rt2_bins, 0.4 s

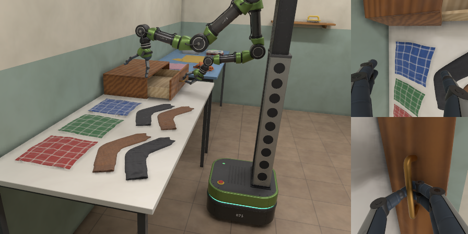R 509 -206 80, 91 0 -42, 42 0 91, 0, tips 0 -4 142, 12 1 144, -12 1 144. L 728 221 235, 48 0 -88, -88 0 -48, 126, tips 0 75 145, 12 -74 147, -12 -74 147. Base. Camera 95 1927 642, 20 -91 -37, -97 -23 3

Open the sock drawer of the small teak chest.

0 124 128 128 128 128 128 255 128 128 128 128 128 128 128 128 128 128 128 128 128 128 128 0 128 128 128 128 128 128 128 128 128 128 128 128
